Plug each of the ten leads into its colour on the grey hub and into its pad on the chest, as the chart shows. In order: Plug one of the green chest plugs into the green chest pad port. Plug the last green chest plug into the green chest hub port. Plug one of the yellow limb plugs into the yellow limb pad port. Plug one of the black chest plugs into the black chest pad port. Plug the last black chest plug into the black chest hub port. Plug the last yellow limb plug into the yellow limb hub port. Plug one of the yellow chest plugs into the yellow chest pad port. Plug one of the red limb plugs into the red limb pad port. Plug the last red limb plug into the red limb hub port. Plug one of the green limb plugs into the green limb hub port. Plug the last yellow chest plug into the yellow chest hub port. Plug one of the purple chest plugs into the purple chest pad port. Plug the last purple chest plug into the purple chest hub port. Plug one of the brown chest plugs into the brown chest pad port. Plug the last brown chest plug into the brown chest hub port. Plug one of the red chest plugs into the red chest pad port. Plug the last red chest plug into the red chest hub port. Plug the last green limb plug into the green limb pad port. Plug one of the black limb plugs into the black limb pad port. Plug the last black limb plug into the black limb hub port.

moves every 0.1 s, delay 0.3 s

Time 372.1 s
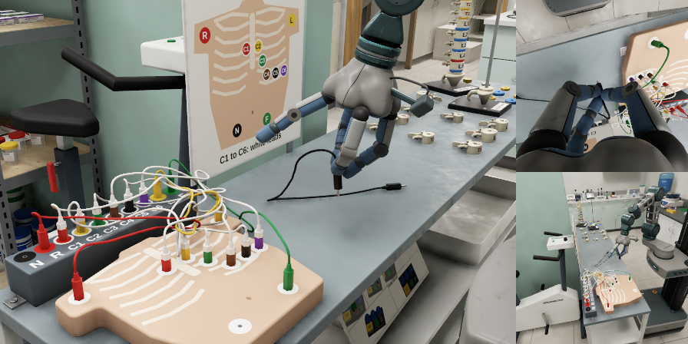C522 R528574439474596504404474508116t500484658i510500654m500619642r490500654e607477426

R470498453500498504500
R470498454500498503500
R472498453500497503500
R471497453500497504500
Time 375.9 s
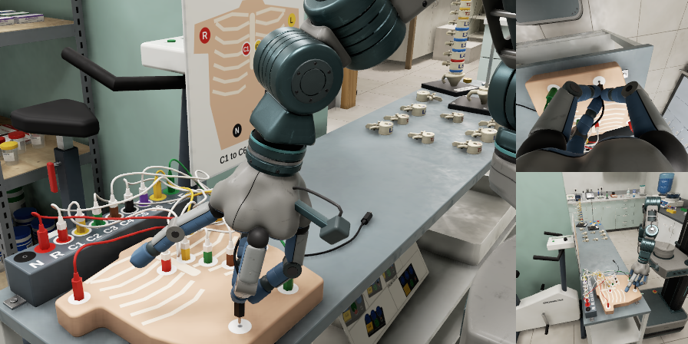C522 R496591387479598503402478500116t500484658i510500654m500619642r490500654e564487410

R500502500
hold
hold
hold
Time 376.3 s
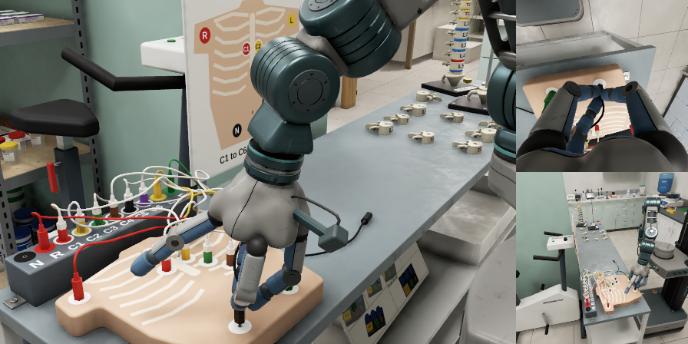C522 R496593387479598503402479500116t500484658i510500653m500619642r490500654e563487410

R500502500
R500505500
R500508501
R499510501
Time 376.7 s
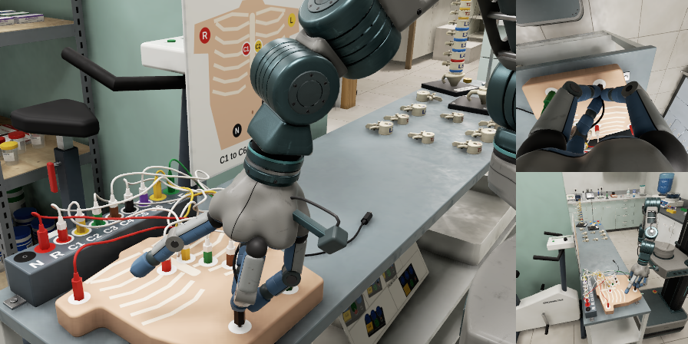C522 R496593387479598503402479500116t500484658i510500653m500619642r490500654e563487410

R500512501t500493499
R500512500t500491498
R500512500t500491498
R501510501t500499500i493500497r507500497
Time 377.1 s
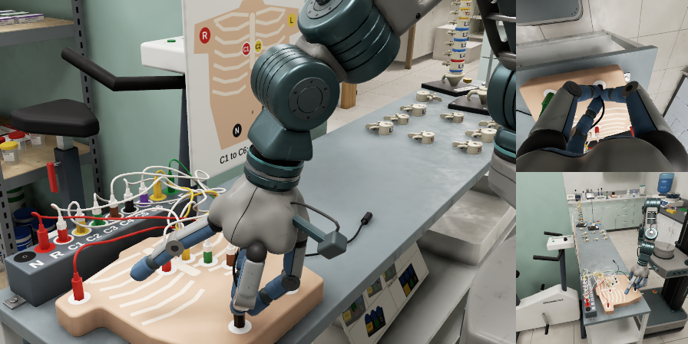C522 R496595387479598503402479500116t500484658i510500653m500619642r490500653e562488409

R501505501t500503501i493500497
R501500501
R501499500
Rt500502500
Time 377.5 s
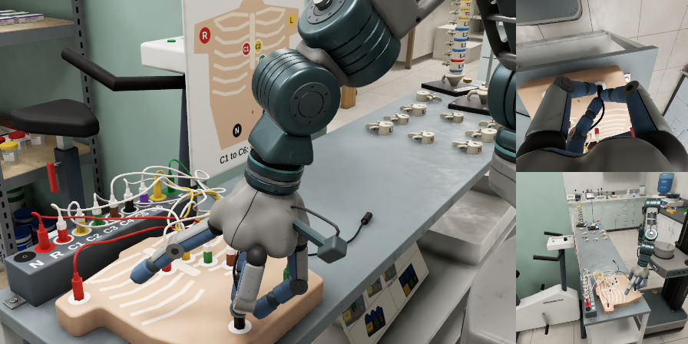C522 R496595387478598503402478500123t500476657i510500652m500619642r490500653e562488409

hold
hold
Rt500489499i506500500r494500500
hold
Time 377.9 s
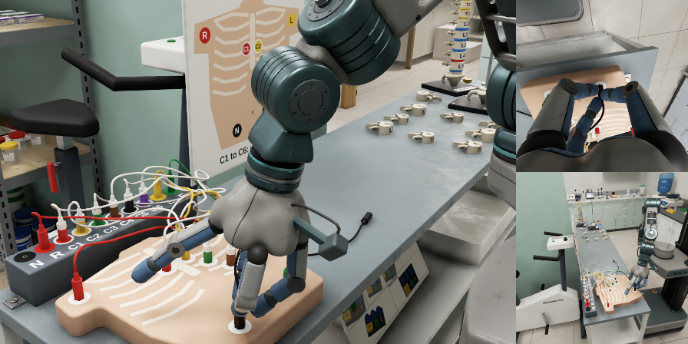C522 R496595387479598503402479500119t500480657i510500653m500619642r489500654e562488409

Rt500487500i506500500r494500500
Rt500484501i508500501r493500500
Rt500483501i505500503r496500502
Ri501500502r499500502
Rt500494500i497500501r503500501
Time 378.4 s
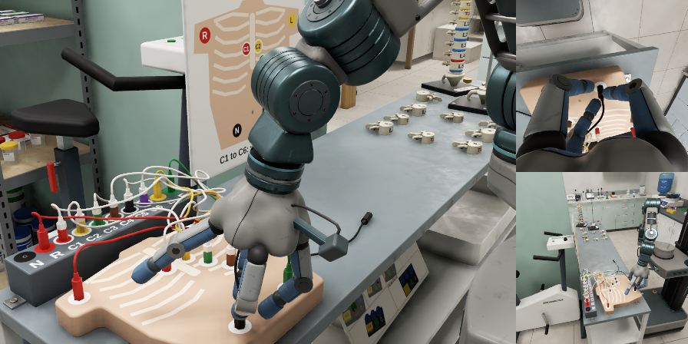C522 R497595387479598503402479500134t500465657i516500653m500619642r483500654e562488409

Ri498500501r503500501
Ri499500502r501500502
Ri501500502r499500502
hold
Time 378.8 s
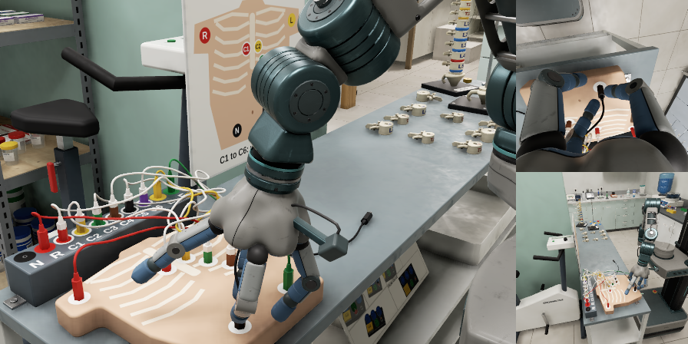C522 R497595387479598503402479500147t500453657i517500655m500619642r482500655e562488409

hold
R500486500
R500471500
R500460501
R502458504500499500500
R509462514500494499500
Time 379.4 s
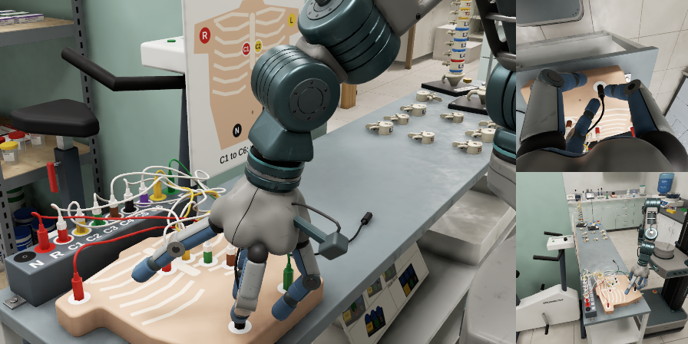C522 R497593387479598503402479500147t500453657i518500657m500619642r482500657e563487410

R517470526500489499500
R524483538500485498500
R529494545500482497500
R530500547500481497500
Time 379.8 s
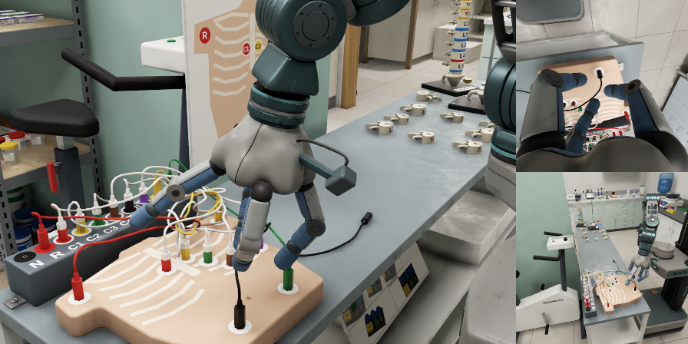C522 R498576390479598502402479497147t500453657i518500657m500619642r482500657e571482415

R531501547500481498500
R531500547501481497500
R530500547501481497500
R529500547501481497500
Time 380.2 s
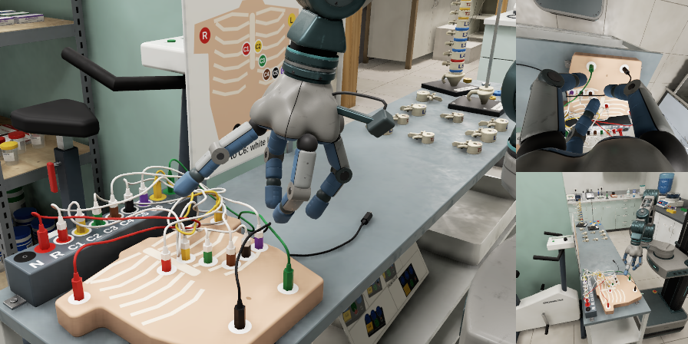C522 R511572410482598497407482469147t500453657i518500657m500619642r482500657e589478425

R530500547501481497500
R531500547501481497500
R530501547501481498500
R530500547502481498500
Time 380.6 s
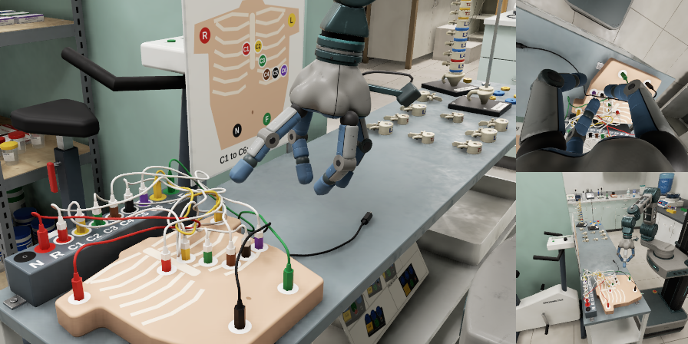C522 R523572430487599493418485444147t500453657i518500657m500619642r482500657e598478428

R530500546502481498500
R529504545502480498500
R526510542502481498500
R520520531502487498500e497507512
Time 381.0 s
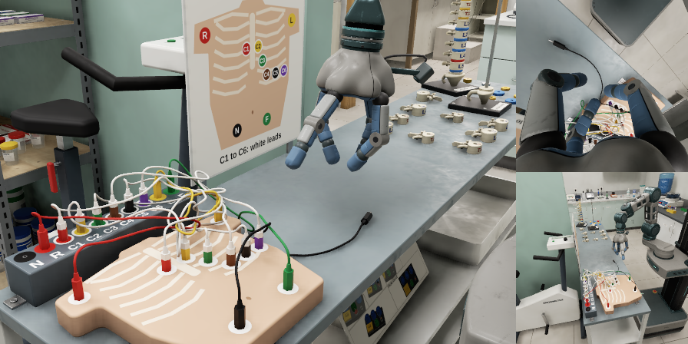C522 R536572450492599492437488423147t500453657i518500657m500619642r482500657e602478430

R512529518502494499500
R505534508
R500535503
R500534500
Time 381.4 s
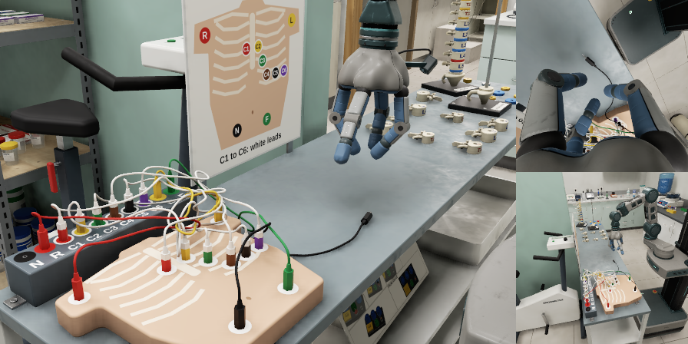C522 R546578466496600491455491411147t500453657i518500657m500619642r482500657e601481435

R501529499
R500517499
hold
hold
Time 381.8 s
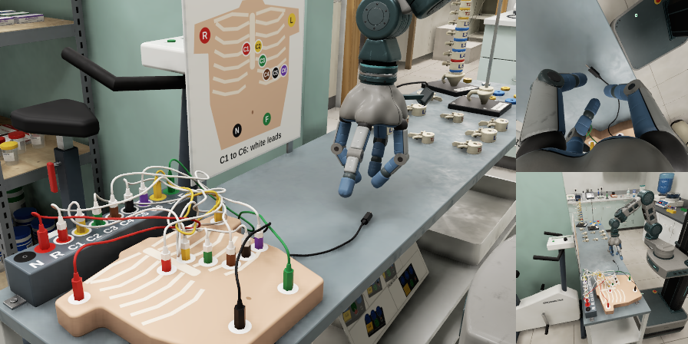C522 R547593467496600492456491411147t500453657i518500657m500619642r482500657e595484440

hold
hold
R500510501
R500520501500501500500
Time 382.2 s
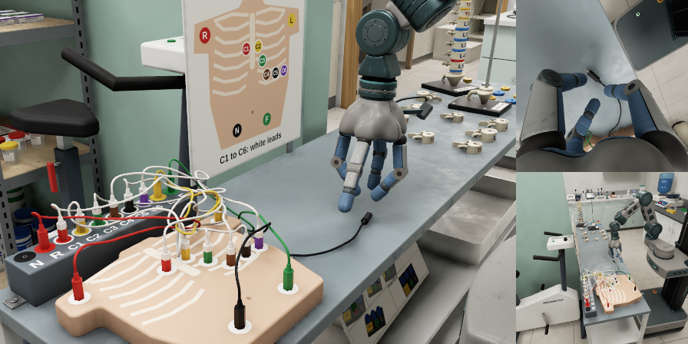C522 R547595467496600493456492411147t500453657i518500657m500619642r482500657e594484440

R500523501
R500520501500501500500
R500514500
R500510500
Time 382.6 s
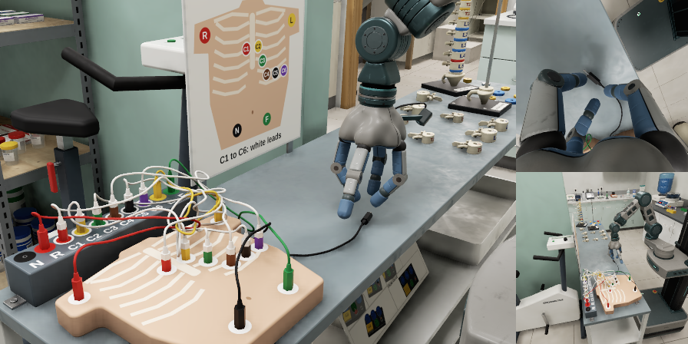C522 R547601467496600492455492411147t500453657i518500657m500619642r482500657e591486443

R500507500
R500506500
R500504500
hold
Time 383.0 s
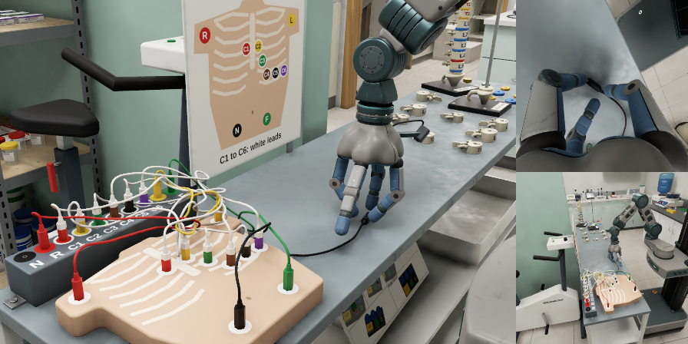C522 R547607467496600492455492411147t500453657i518500657m500619642r482500657e588488445

hold
hold
Ri489500494r511500494
hold
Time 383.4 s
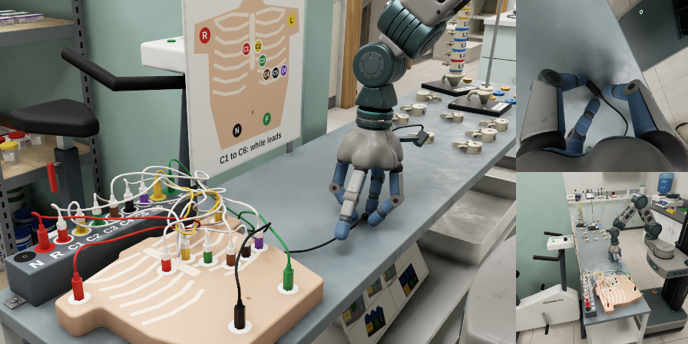C522 R547608467496600493455492411147t500453657i518500657m500619642r482500657e588488445

Ri489500494r511500494
Ri489500494r511500494
Rt500500501i490500494r510500494
Ri490500494r510500494
hold
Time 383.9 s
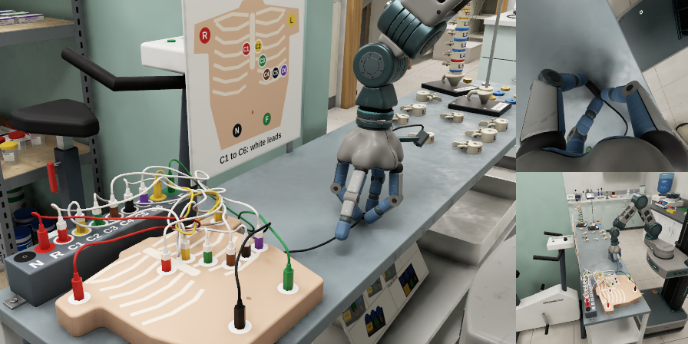C522 R547608467496600493455492411147t500453657i510500653m500619642r490500653e588488445

hold
Rt500499499
hold
hold
Rt500501500
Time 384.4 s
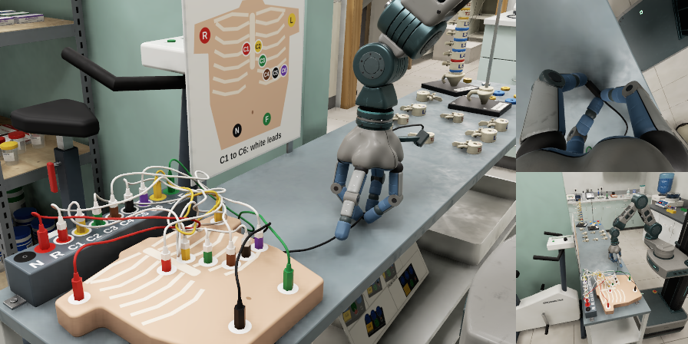C522 R547608467496600493455492411147t500453658i510500653m500619642r490500653e588488445

R500499500t500501501
R499492500
R498484502
R492478506
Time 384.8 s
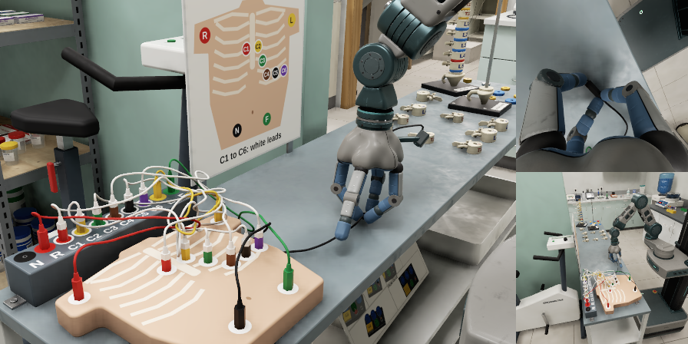C522 R547608467496600493455492411147t500453657i510500653m500619642r490500653e588488445

R488477510
R485480511
R487485510
R492492506
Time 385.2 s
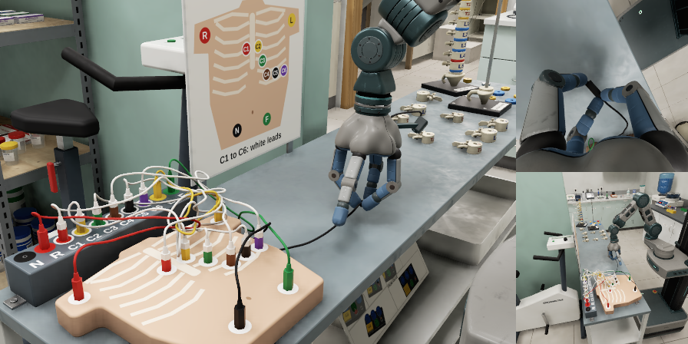C522 R545601469496600493455492411146t500453658i510500653m500619642r490500653e590486443

R497497502
hold
hold
Rt500513499
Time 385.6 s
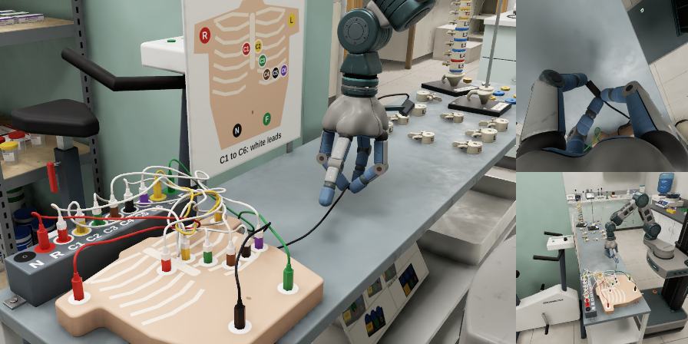C522 R540595472496600492455492411146t500453658i510500653m500619642r490500653e589486444

Rt500512502
Rt500510503
Rt500508503
Rt500508503
Rt500512500
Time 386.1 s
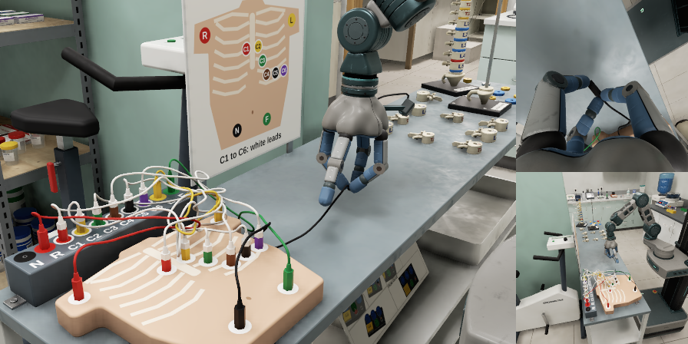C522 R540595472496600493455492411137t500463659i510500653m500619642r490500653e589486444

Rt500508500
hold
hold
hold
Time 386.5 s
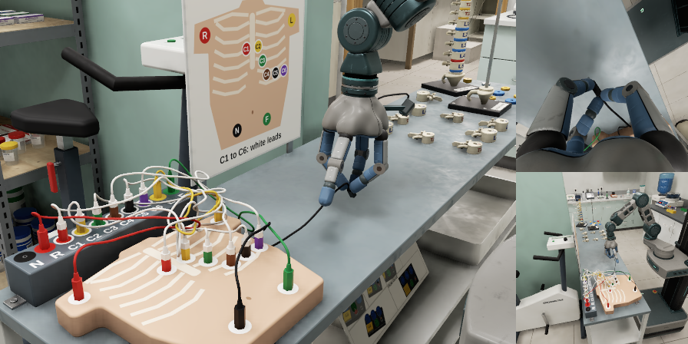C522 R540595472496600493455492411127t500472662i510500653m500619642r490500653e589486444

R495489494498503501500
R490477487497506502500
R484466481496508503500
R481460477495509503500
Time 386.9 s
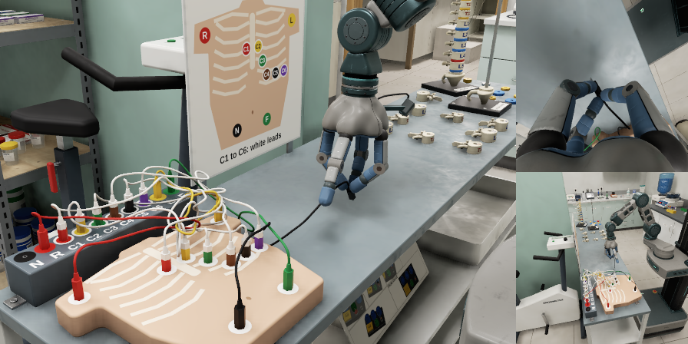C522 R540595472496600492454491412125t500474662i510500653m500619642r490500653e589485443

R480457476494510503500
R479457475494510504500
R476459475493510505500
R472464476493511505500e501499498
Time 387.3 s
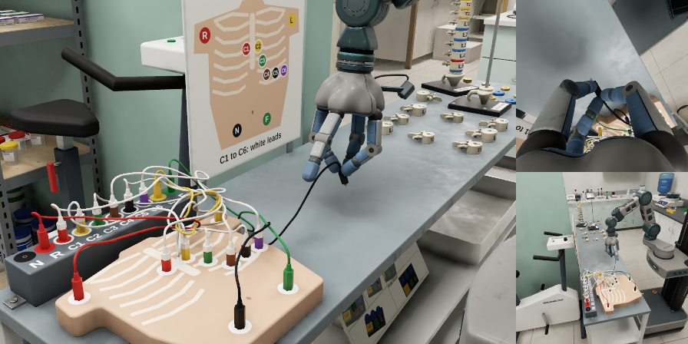C522 R533580463491599487444484419125t500474662i510500653m500619642r490500653e594481438

R463476478494511505500
R455488480494511506500
R448497482494510506500
R448500484494510506500
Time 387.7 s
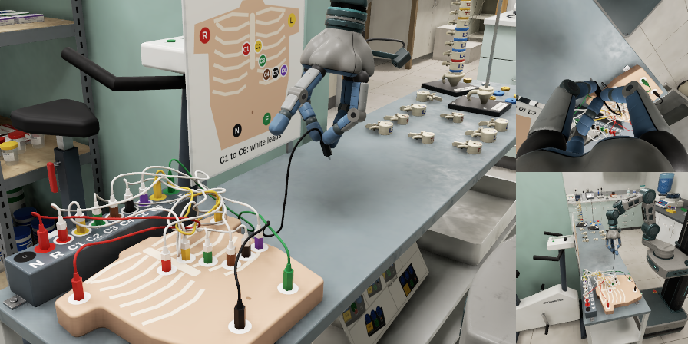C522 R522564453482597481433474430125t500474662i510500653m500619642r490500653e594480436

R449501484495510507500
R449501484496510507500
R448501483496510507500
R448501483496511507500
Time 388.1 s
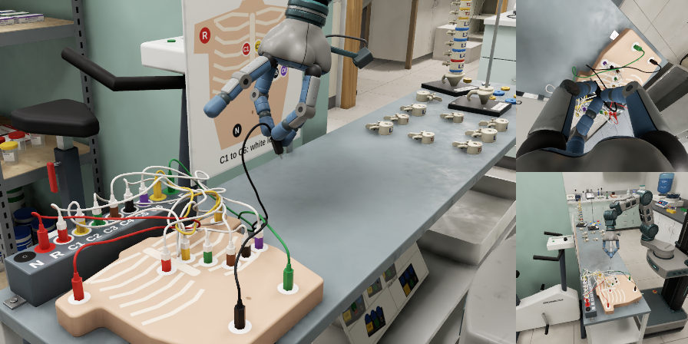C522 R501562445471593477426463444125t500474662i510500653m500619642r490500653e582482438

R449501484497511507500
R449501484498511508500
R448501484498511508500
R448501484498510508500
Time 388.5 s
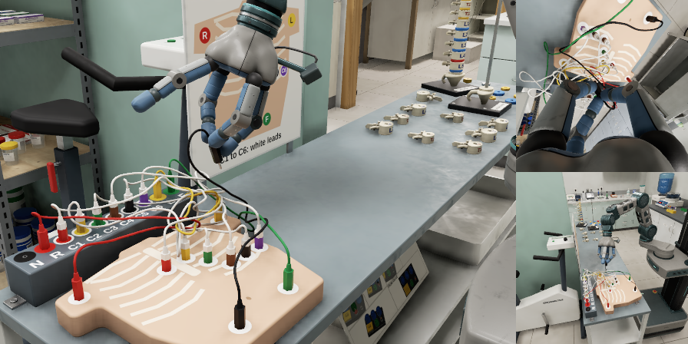C522 R479563437459588477422453458125t500474662i510500653m500619642r490500653e570484437

R448501484498510508500e471512492
R449501484498511508500
R449501483499511507500
R448501483499511507500
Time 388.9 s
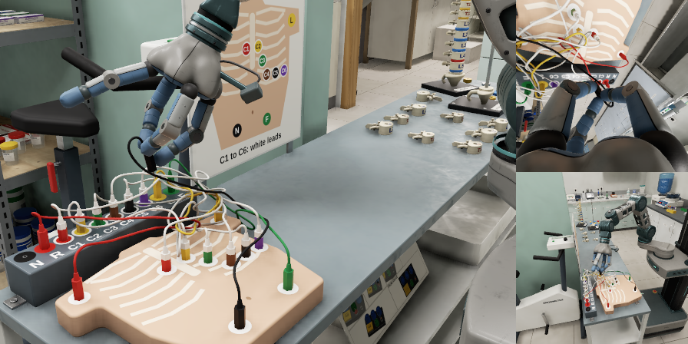C522 R457563430448583481422444471125t500474662i510500653m500619642r490500653e557488434

R449505484499511508500
R454510485500511508500
R464517489500508506500
R475523492501505504500
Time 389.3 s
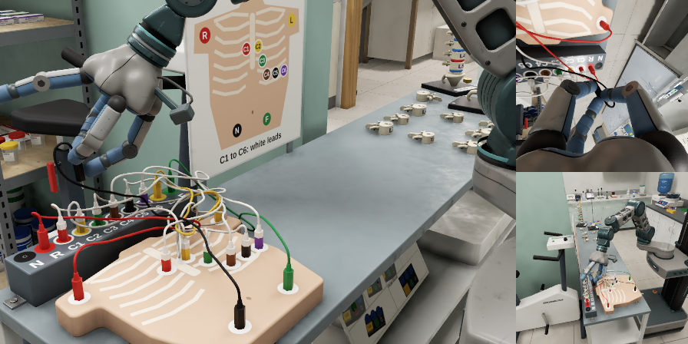C522 R435563422438577487424436485125t500474662i510500653m500619642r490500653e543493428

R487528498
R494530500
R498529501
R500525501
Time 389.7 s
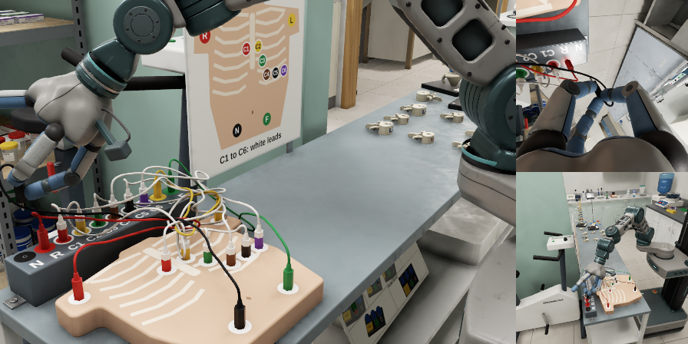C522 R421571417432573493428431493125t500474662i510500653m500619642r490500653e533499423

R501516500
R500506500
hold
hold
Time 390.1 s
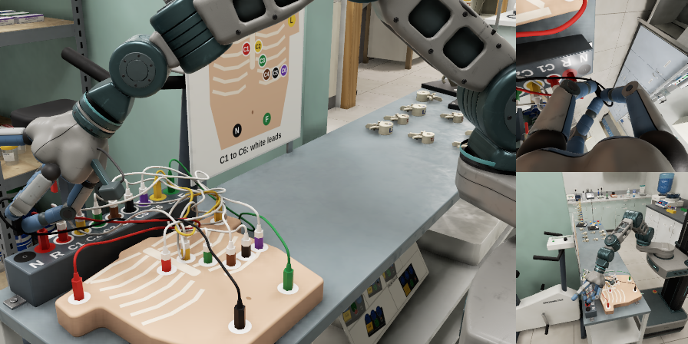C522 R421582417431572494428431493125t500474662i510500653m500619642r490500653e530503423

hold
R500504501499500498500
R500508501498500496500
R500509501499500496500
R500507500
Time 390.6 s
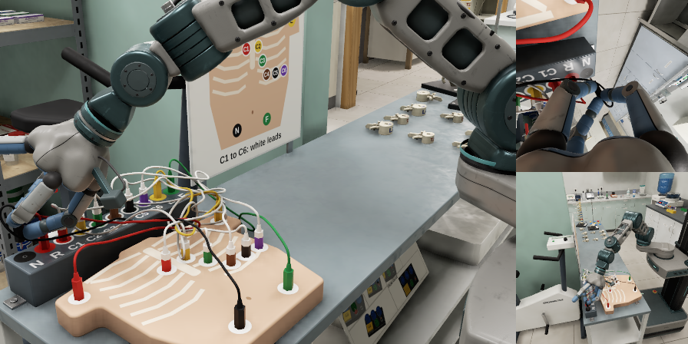C522 R420583417431572494428431493125t500474662i510500653m500619642r490500653e529503423

R501507500e498507501
R500507500
R501505500
hold
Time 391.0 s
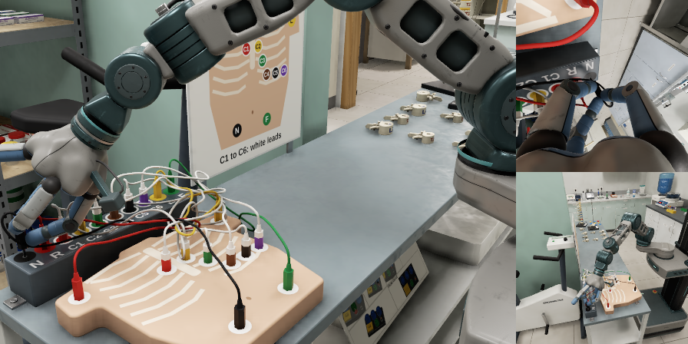C522 R420587418434575493425434494125t500474662i510500653m500619642r490500653e527505423

hold
hold
R501505500
R501507500
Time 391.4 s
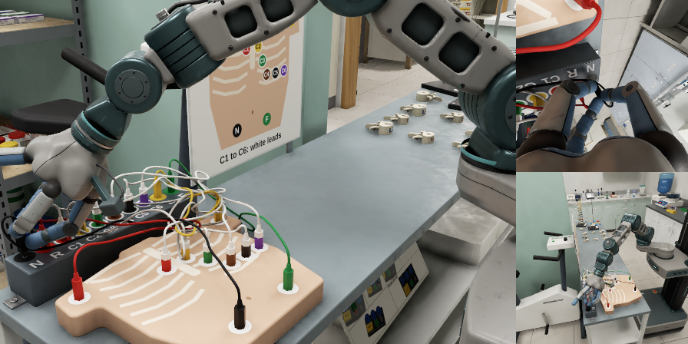C522 R420587418434575493425434493125t500474662i510500653m500619642r490500653e528506423

hold
hold
hold
R500508500500500493500
